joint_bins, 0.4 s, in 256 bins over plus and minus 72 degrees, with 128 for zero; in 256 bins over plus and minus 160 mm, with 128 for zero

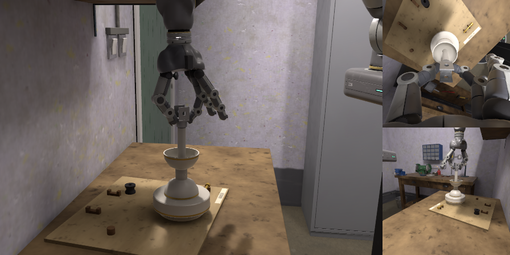R joints -16 41 -24 89 0 66 139, 660 -2 275, -4 0 -100, -98 -18 3, 22, tips 0 -24 175, 30 99 175, 0 21 177, -30 101 174. Torso joints 917. Camera 856 937 482, -22 -94 -24, -97 23 1

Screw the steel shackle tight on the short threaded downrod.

125 129 123 128 132 130 144 12 128 128 128 128 128 128 128 128 128 128 128 128 128
